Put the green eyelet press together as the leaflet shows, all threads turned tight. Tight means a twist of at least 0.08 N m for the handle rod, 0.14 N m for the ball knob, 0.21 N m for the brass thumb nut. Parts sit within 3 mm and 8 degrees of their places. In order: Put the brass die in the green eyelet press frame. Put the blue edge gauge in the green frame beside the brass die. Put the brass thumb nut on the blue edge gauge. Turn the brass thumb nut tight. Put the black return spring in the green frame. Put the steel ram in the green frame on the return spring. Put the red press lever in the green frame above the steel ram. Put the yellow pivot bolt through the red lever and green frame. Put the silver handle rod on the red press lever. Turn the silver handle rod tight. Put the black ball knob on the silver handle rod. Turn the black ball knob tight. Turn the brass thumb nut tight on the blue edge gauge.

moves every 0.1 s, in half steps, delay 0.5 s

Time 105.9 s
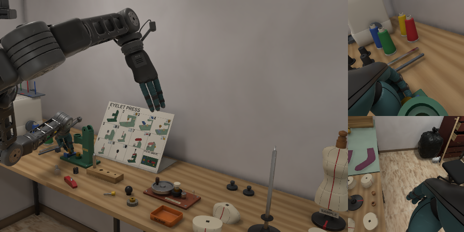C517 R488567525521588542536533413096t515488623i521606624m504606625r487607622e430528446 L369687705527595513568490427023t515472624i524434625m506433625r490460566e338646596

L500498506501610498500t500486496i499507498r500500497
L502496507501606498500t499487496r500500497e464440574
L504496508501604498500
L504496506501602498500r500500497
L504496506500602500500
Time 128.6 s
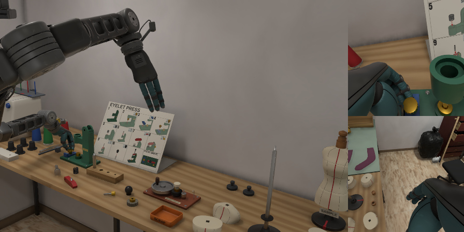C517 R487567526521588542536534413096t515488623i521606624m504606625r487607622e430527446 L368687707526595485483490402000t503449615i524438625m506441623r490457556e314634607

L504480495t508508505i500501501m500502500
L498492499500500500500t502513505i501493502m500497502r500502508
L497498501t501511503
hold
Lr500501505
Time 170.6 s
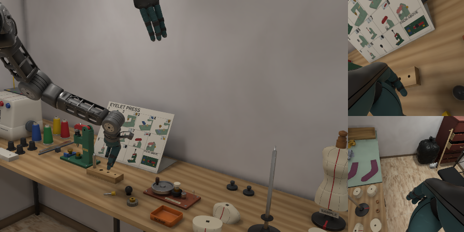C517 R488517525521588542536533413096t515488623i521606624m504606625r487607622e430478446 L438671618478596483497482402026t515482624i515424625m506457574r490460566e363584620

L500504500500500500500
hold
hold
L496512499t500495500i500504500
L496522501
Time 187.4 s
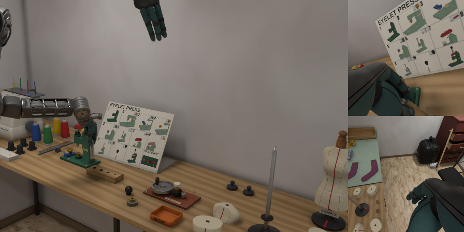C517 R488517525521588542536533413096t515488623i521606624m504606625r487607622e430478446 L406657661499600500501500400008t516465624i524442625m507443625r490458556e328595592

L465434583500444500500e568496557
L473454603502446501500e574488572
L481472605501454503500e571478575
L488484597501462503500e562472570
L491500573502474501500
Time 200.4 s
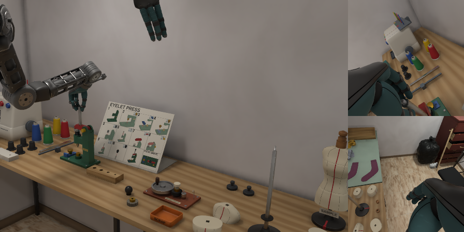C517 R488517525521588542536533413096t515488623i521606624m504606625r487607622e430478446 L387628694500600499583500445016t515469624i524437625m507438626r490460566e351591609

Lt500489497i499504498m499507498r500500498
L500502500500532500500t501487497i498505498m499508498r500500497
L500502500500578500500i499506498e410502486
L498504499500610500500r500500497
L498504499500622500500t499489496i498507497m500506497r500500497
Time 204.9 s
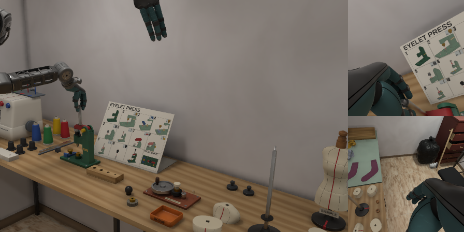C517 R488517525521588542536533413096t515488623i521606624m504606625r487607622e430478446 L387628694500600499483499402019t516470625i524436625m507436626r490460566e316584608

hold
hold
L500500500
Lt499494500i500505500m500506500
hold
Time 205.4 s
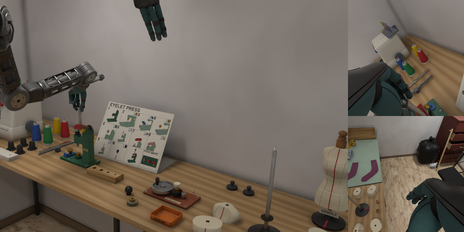C517 R488517525521588542536533413096t515488623i521606624m504606625r487607622e430478446 L387628694501600500578499437019t516470625i524436625m507436626r490460566e347592608

L499502497t500494500i500505500m500506500
Lt500499499i500506500m500507499
Lt500500499m500502499
Lt500493498i500502499m500503498
Lt501486496i499502498m499504497r500500498
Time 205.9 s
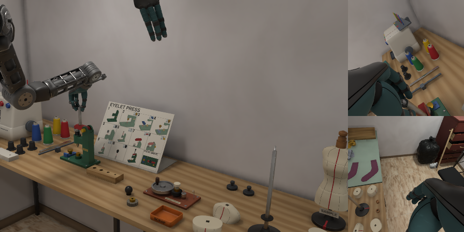C517 R488517525521588542536533413096t515488623i521606624m504606625r487607622e430478446 L387628694500600500583500445018t515470625i524437625m507437626r490460566e351591609

L500500500500502500500t501482495i499504497m499506497r500500497
L500500500500516500500t501485496
L499500502500558500500i499506498r500500497
L497502501500600500500r500500497e390496484
L496502501500620500500t500486495i498508498m500507497
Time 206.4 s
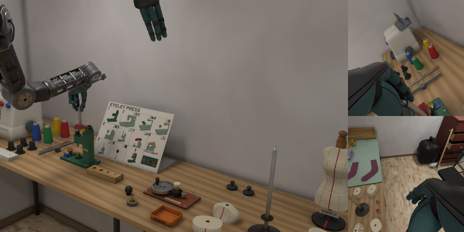C517 R488517525521588542536533413096t515488623i521606624m504606625r487607622e430478446 L387628694500600500583500445010t515468625i524443626m507442626r490460566e350592609

L498502499498622499500t500485495r500500497
L500502500499622497500e379454505
L500502500501622498500r500499497
L500502500501616498500
L500502500499608497500
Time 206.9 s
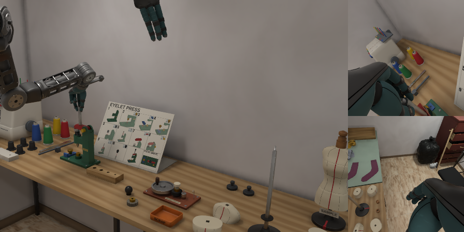C517 R488517525521588542536533413096t515488623i521606624m504606625r487607622e430478446 L387628694500600499556500417007t516464625i524441625m506443625r490460562e339592607

L500502500499600497500t499485495r500499498
L500502500501592498500
L503502499500588500500e508462547
L503502499498590499500
L503502499498592499500
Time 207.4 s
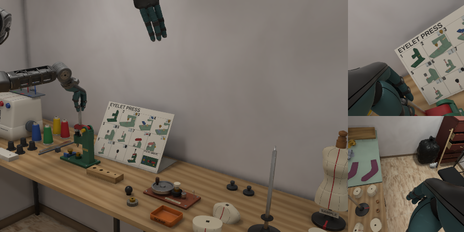C517 R488517525521588542536534413096t515488623i521606624m504606625r487607622e430478446 L387628694498600499453498412007t516465625i524442625m506443625r490459558e310579611

L501502498500600500500
L501502498500612500500
L503502499498620499500
L503504497500622500500
L501500498500596500500
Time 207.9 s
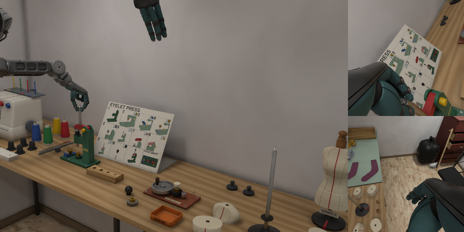C517 R488517525521588542536533413096t515488623i521606624m504606625r487607622e430478446 L387628694498600500403498476007t515465625i524442625m506443625r490458556e307565624

L499500497499550502500
L499502497499514502500
hold
hold
hold
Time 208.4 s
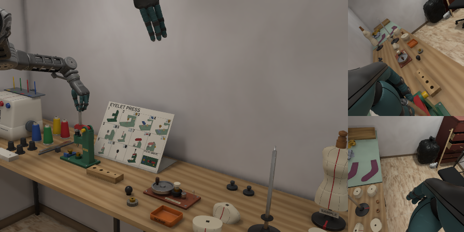C517 R488517525521588542536533413096t515488623i521606624m504606625r487607622e430478446 L387628694499600501428499569007t515465625i523443625m506443625r490458556e328558640

L500500500500498500500t500488496i499505498m500504498r500499500
L500500500500488500500t500496499i500502499m500501499
L501502498500448500500t500501500i500499500m500499500r500501500
L501502498500406500500t500503500i500497500m500497500r500501500
L497502497500384500500t500504500i500494500m500495500e392534436
L498498499500380500500t501504499m500494500r500501504
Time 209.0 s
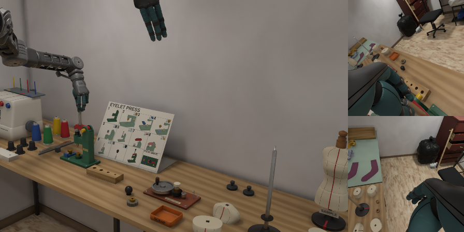C517 R488517525521588542536533413096t515488623i521606624m504606625r487607622e430478446 L387628694499600500444499583007t515465625i524442625m506443625r490458556e335556643

L499496502500388500500t500502499m500496500r500501506
L501498503501398498500r500500507e446536432
L502500501503406499500r500501506
L503500499501408498500m500501500e477534447
L500500500500410500500r500501503
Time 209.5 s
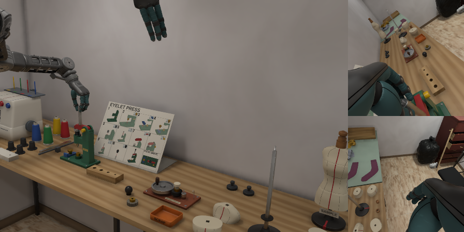C517 R488517525521588542536533413096t515488623i521606624m504606625r487607622e430478446 L387628694498600500408498540014t515468625i524439625m506440625r490458556e319561635

L502500501500406500500e516556449
L502502501502402501500
L502502501502396501500
L500500500500388500500
L500500500500380500500e605560479
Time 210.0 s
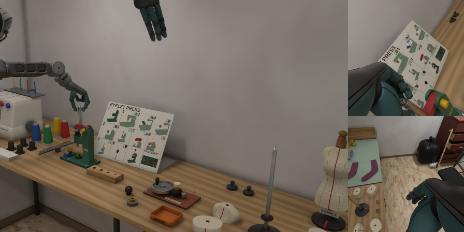C517 R488517525521588542536533413096t515488623i521606624m504606625r487607622e430478446 L387628694498600499413498451019t515470624i524436625m506436625r490460564e305568619

L500500500499376502500
L500500500499376502500
L501500498499378502500e632514519
L501502498499398504500
L502500501499442504500
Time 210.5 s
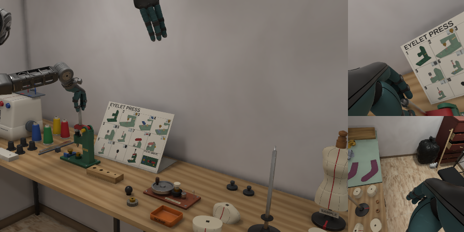C517 R488517525521588542536533413096t515488623i521606624m504606625r487607622e430478446 L387628694500600499484499401019t515470624i524436625m506437625r490460566e317585607

L501500498
hold
hold
Lt500496500i500504500m500505500
L498502499
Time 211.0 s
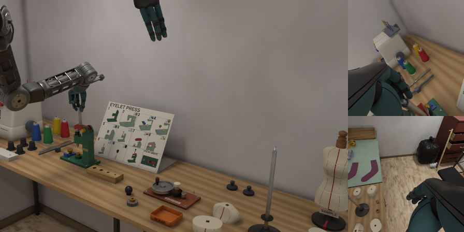C517 R488517525521588542536533413096t515488623i521606624m504606625r487607622e430478446 L387628694501600500578499438019t515470624i524436625m506437625r490460566e348592608

Li500505500m500505500
Lt500502500i500505500m500505500
Li500505500m500505500
Li500503500m500505500
Lm500501499
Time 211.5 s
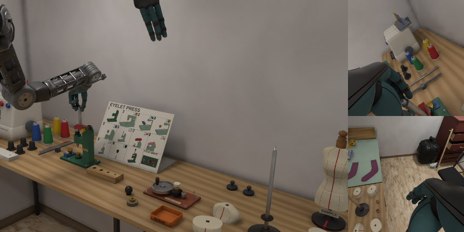C517 R488517525521588542536533413096t515488623i521606624m504606625r487607622e430478446 L387628694500600500583500445018t515470624i524437625m506437625r490460566e351592609

L502500501500510500500t501494499i499503499m500502498r500500499
L502502501500550500500t501489497i498505498m500504497r500500497
L500502500500594500500t501490498e396500484
L499502497498616499500i499506498m500505498r500500497
L501502498498622499500t500490498i499507498r500500497
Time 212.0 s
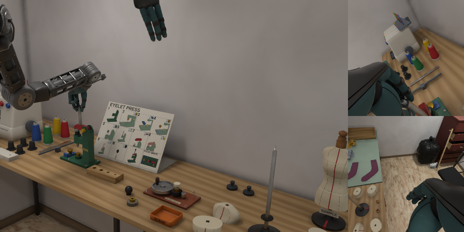C517 R488517525521588542536533413096t515488623i521606624m504606625r487607622e430478446 L386628694500600500583500444011t515470624i524443626m506445626r490460566e350592609

L501502498499622497500t500489497i499508497m499506498e377456503
L501502498501622498500t500489496m499506497r500500497
L501502498501616498500r500499497
L501502498499610497500
L501502498499602497500
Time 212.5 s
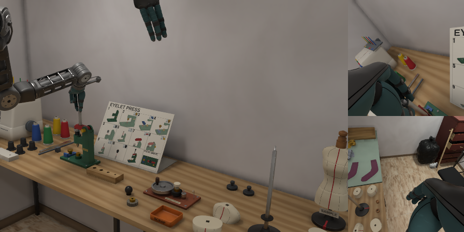C517 R488517525521588542536533413096t515488623i521606624m504606625r487607622e430478446 L386628694499600499541499409008t516467624i524443626m506446625r490460563e333591607

L500500500499594497500t500488497i498506498r500499498
L500500500500588500500e503456549
L500500500500588500500
L500502500498592499500m500505498r500499499
L500502500498598499500
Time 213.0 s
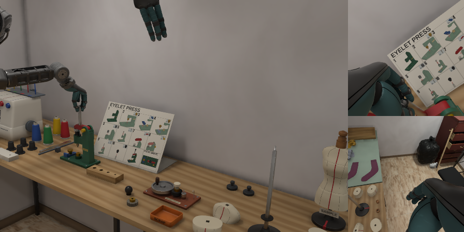C517 R488517525521588542536534413096t515488623i521606624m504606625r487607622e430478446 L387628694498600499440498420007t515468624i524444625m506446624r490459559e307576613

L501502498500610500500
L501502498500618500500
L501504498500622500500
L500502500500604500500
L497500501500558500500
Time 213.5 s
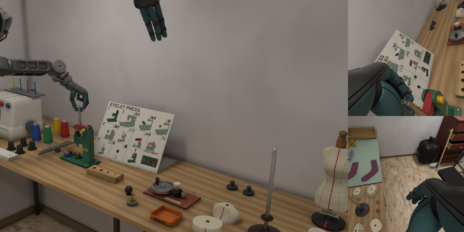C517 R488517525521588542536533413096t515488623i521606624m504606625r487607622e430478446 L387628694498600500401498489007t515467624i524443625m506446624r490458557e309564626

L498500499499520502500
hold
hold
L497500501500496500500t499493498i499505498m500503498
L497500501500486500500t500499500i500501500m500501500
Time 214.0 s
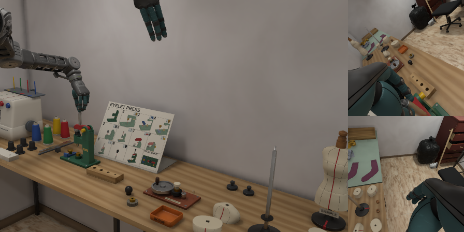C517 R488517525521588542536533413096t515488623i521606624m504606625r487607622e430478446 L387628694499600501437499578007t515467624i524443625m506446625r490457556e332557642

L500502500500448500500t500502500i500498500m500498500
L501502498500406500500t500504500i500496500m500496500
L496502499500384500500t501504500i500496500e390534436
L497498501500380500500m500497500
L499496502500388500500t500499500
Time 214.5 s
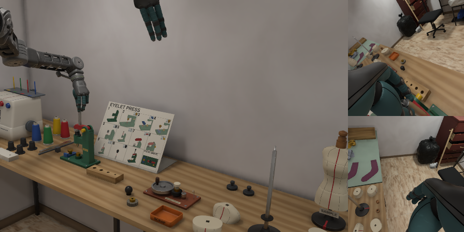C517 R488517525521588542536533413096t515488623i521606624m504606625r487607622e430478446 L387628694499600500444499583007t515467624i524443625m506446625r490457556e335556643

L501498498501398498500e445536430
L503498499503406499500i500498500m500496500r500501502
L503500499503408499500t500499500m500496500e477536447
L501500503501410498500m500497500
L502500501501406498500r500501504
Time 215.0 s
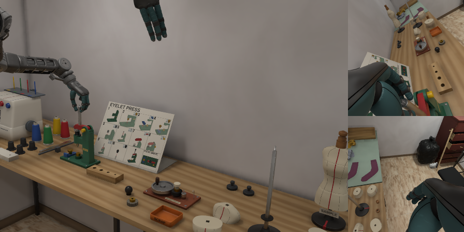C517 R488517525521588542536534413096t515488623i521606624m504606625r487607622e430478446 L387628694498600499402498519017t515472624i524439626m506441625r490457556e314562632

L503500499500402500500r500501506
L500500500500396500500m500499500
L500500500500388500500r500500504
L500500500499380502500r500500503
L502500501499376502500
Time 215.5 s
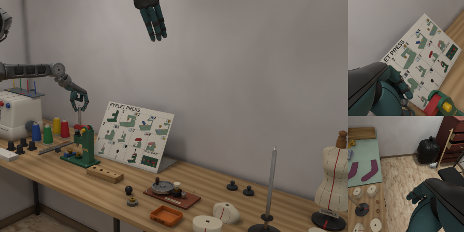C517 R488517525521588542536533413096t515488623i521606624m504606625r487607622e430478446 L387628694499600499422498438018t515470624i524437626m506437625r490458558e305571617

L502500501499376502500
L500500500499378504500e632512519
L501500498499398504500
L500500500499442504500
L498502499499480502500
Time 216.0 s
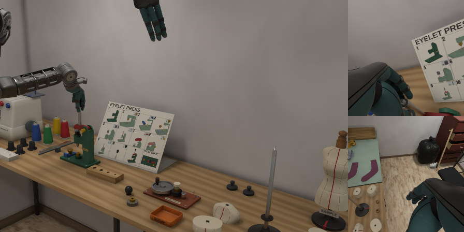C517 R488517525521588542536533413096t515488623i521606624m504606625r487607622e430478446 L387628694501600499507499400018t515470624i524437626m506436625r490459565e322588606

hold
hold
Lt500496500i500506499m500505500
hold
Lt500496500i500506500
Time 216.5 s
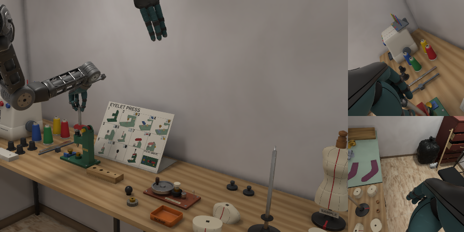C517 R488517525521588542536533413096t515488623i521606624m504606625r487607622e430478446 L387628694500600500583500445018t515470624i524437626m506436625r490459566e351592609

L500500500499502502500t500501500i500504500m500505500
Li500499500m500505500
Lt500499500i499501500m501500500
Lt501488497i499505499m500502498r500500499
Lt502480494i498510497m500506496r500500497
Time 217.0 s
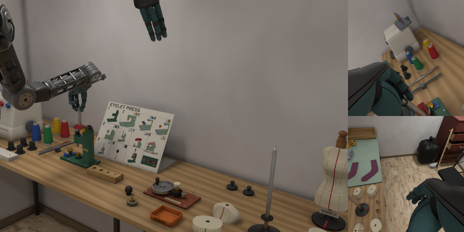C517 R488517525521588542536533413096t515488623i521606624m504606625r487607622e430478446 L387628694500600500583500445011t515467624i524441625m506440625r490459566e351592609

L501500498501502498500t501484495i499508497m499506497
L500500500501508498500t502483494i498509496m499507496r500500497
L497502501500546500500m499508496r500500497
L497502501500586500500t502482493i498511496m500508496e404500484
L496502499500612500500t501481493m500509497r500500497
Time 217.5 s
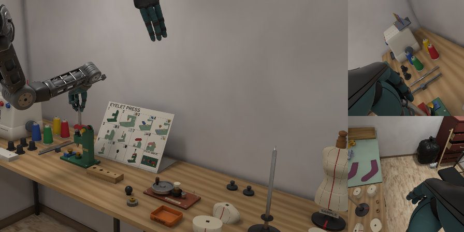C517 R488517525521588542536533413096t515488623i521606624m504606625r487607622e430478446 L387628694499600500583500444008t515466624i524443626m506442625r490459565e351592609

L498502499500620500500t501478491i497512495m500509496r500500497
L498502499500622500500t501476490i496513495m500510495e375458502
L498502499500622500500r500499497
L498502499498618499500
L500502500499610497500
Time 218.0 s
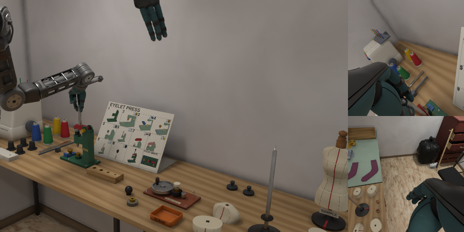C517 R488517525521588542536533413096t515488623i521606624m504606625r487607622e430478446 L387628694500600499554500416006t516465624i524444625m506443624r490459561e341592607

L500502500499602497500r500499499
L500502500501596498500
L500500500501580498500
L501500498501546498500t496477491i497515494m500509496r500499500
hold
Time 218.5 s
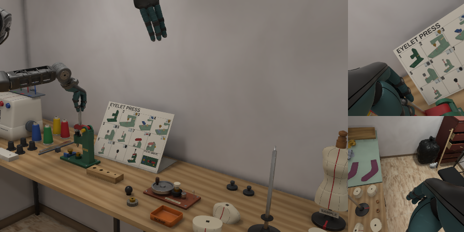C517 R488517525521588542536534413096t515488623i521606624m504606625r487607622e430478446 L387628694498600499451498413006t516464624i524443626m506443625r490458557e311580610

hold
Lt493477490i498516493m500507496
Lt496485494i499511496m500505497
L501500498497502501500t499496499i499502499m500501499
Lt500502500i499498500m500498500
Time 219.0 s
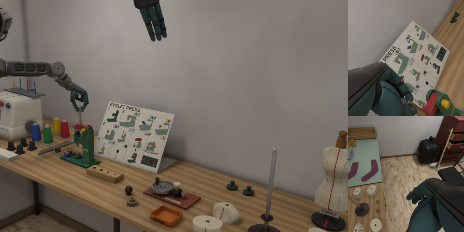C517 R488517525521588542536534413096t515488623i521606624m504606625r487607622e430478446 L387628695499600500409500459006t521464624i523442626m506445624r490457556e304566621

Lt500504500i500496500m500496500
L501494498500500500500t499507500i500493500m500492500r500501501
L500480500t496520500i499483500m500478501r500502505
L504464493t495522500i499478499m500471500r500501505
L517456474497498501500m500480500r500501505
L531464449494494504500t497508500m500492500r500501505
L550490422489490507500r500501505
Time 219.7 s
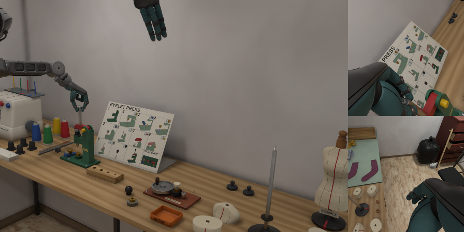C517 R488517525521588542536533413096t515488623i521606624m504606625r487607622e430478446 L387628694499600499408499460010t521466624i524440626m506443624r490457556e305565622

L565516401487488508500
L572530393484486510500
L573534395484486512500
L573540402482484511500
L573546404481482513500
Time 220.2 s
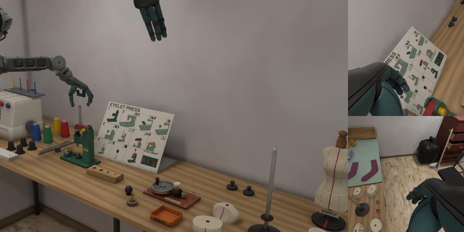C517 R488517525521588542536533413096t515488623i521606624m504606625r487607622e430478446 L390620689498600498409497458058t516489624i523417625m506415625r490459562e302563622

L575554404485482514500
L578558407493480517500
L577560409500480515500
L576564413505482510500
L573570416514486502500
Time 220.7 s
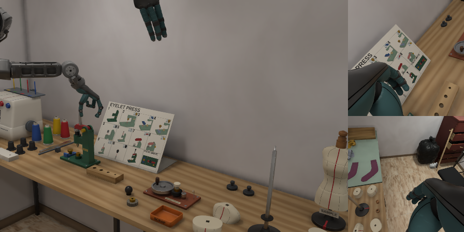C517 R488517525521588542536533413096t515488623i521606624m504606625r487607622e430478446 L409629659489598482417480447058t515490624i523416625m506416625r490459566e312571623

L574576421520490496500
L574582425523496488500
L576588434520500483500
L573594442519500481500
L569594449516500482500
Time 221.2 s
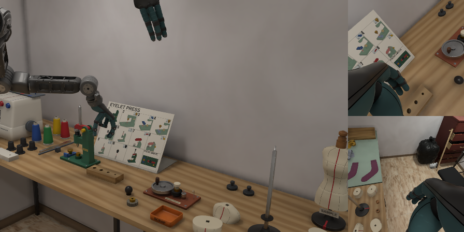C517 R488517525521588542536533413096t515488623i521606624m504606625r487607622e430478446 L427643638481595476429470436058t515490624i523416625m506416625r490459566e329580621

L558588458513502485500
L543578470509502490500
L523566486506500494500
L508548496
L497526501
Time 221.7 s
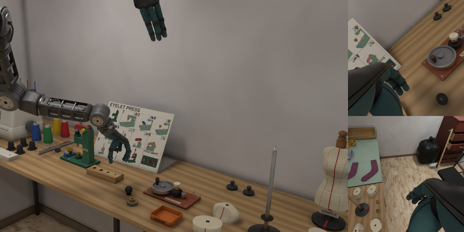C517 R488517525521588542536533413096t515488623i521606624m504606625r487607622e430478446 L447665620491599493430488429058t515490624i523416625m506416625r490459566e345593606

hold
L500500500
hold
L500504500t500495500i500506501m500505500
L499514502
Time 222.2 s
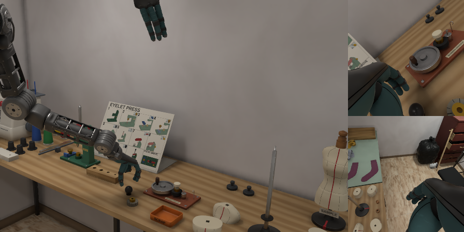C517 R488517525521588542536533413096t515488623i521606624m504606625r487607622e430478446 L457684613498600500429499429058t515490624i523416625m506416625r490459566e357597594

L499522502t500495500m500505500
L499526502t500496500i500505500m500505500
L500526500t499496500i500506500m500505500
L500524500t499496500m500505500
L500518500t500496500i500506500m500505500
L500510500t500496500i501506500m501505500
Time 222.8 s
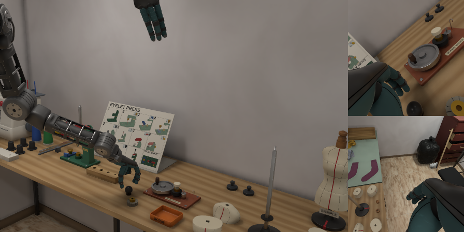C517 R488517525521588542536533413096t515488623i521606624m504606625r487607622e430478446 L457686613499600500429499429051t515487624i523420626m506419625r490459566e358597593

L500504500t500496500i501506500m501505500
Lt500496500i500506500m500505500
Lt500495500i500506500m500505500
Lt500495500i500507500m500505500
Lt500500499i500501499m500505500
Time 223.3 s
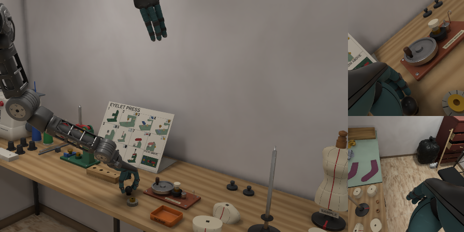C517 R488517525521588542536533413096t515488623i521606624m504606625r487607622e430478446 L456692613498600500429499429038t515481624i523428626m506427625r490459566e361597592

Lt500496499i499503499m500501499
L500496500t501491498i499504498m500502499r500500499
L500484500t501486497i499507498m500503498r500500497e490498512
L500472500t502486497m500505498
L499468502i499507498r500500497
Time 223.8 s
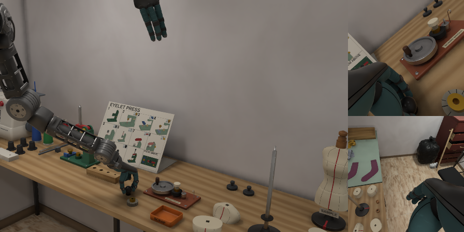C517 R488517525521588542536533413096t515488623i521606624m504606625r487607622e430478446 L456693613499600500429499429027t515477625i524436626m506434626r490459566e362597592

L500474500r500500497
hold
L500496500r500500497
hold
L500500500r500499497
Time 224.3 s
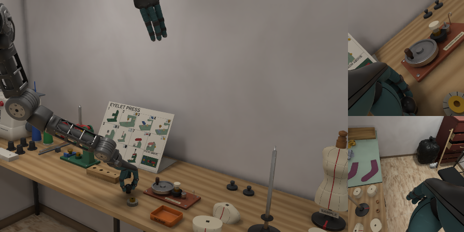C517 R488517525521588542536533413096t515488623i521606624m504606625r487607622e430478446 L456690613499600501430499429025t515476624i524436625m507434625r490459564e360597593

L501494503
L498478512500496500500
L493460529499490502500r500499498
L489442555501482503500
L486428575503476503500
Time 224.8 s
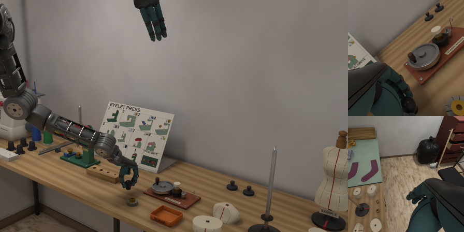C517 R488517525521588542536533413096t515488623i521606624m504606625r487607622e430478446 L456686613499600500429499429025t515476624i524436625m507435625r490459560e358597594

L483422585503470503500
L482418589501464504500
L483418591501462504500e505490529
L483416591503460505500e514488530
L482416591503458503500
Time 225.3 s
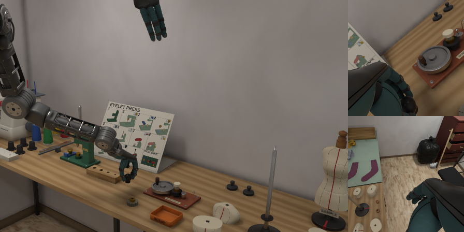C517 R488517525521588542536533413096t515488623i521606624m504606625r487607622e430478446 L455679619498600501435499424025t515476624i524436625m507435625r490458556e355596597

L482418589503456503500
L480418590501456503500
L473420590501456503500
L462422586502454501500
L450426583502454501500
